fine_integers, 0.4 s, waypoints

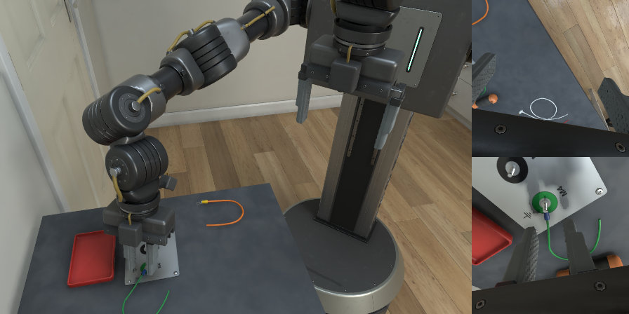R 746 -193 36, 23 6 -97, -34 94 -2, 28. L 526 50 304, 0 0 -100, 0 100 0, 110. Camera 989 161 603, -66 -42 -62, -54 84 1
74645,-19340,3635,-5108,28593,251,2765,52565,4960,30372,-4,-31409,16,11000

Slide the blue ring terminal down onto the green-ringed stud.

73287,-19784,7104,-5090,28514,295,3454,52523,4838,30369,1,-31412,4,11000
